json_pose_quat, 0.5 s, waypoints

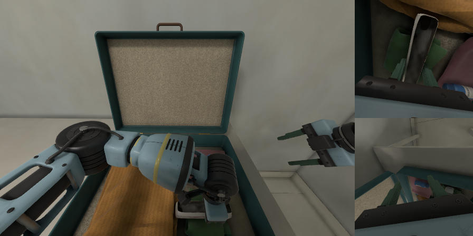R 465 -363 216, 47 28 -84, -86 -8 -51, 69. L 358 -98 52, 0 0 -100, 100 0 0, 42. Base. Head 0 34. Camera 205 0 521, 83 0 -56, 0 -100 0
{"right": {"position": [0.465, -0.363, 0.216], "rotation": [0.269, -0.728, 0.624, -0.092], "gripper": 0.069}, "left": {"position": [0.358, -0.098, 0.052], "rotation": [0.002, 0.707, 0.708, 0.001], "gripper": 0.042}, "base": [0.000, 0.000, 0.000], "head": [0.000, 0.600]}

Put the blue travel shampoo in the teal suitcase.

{"right": {"position": [0.465, -0.363, 0.217]}, "left": {"rotation": [-0.001, 0.707, 0.707, 0.004], "gripper": 0.062}}
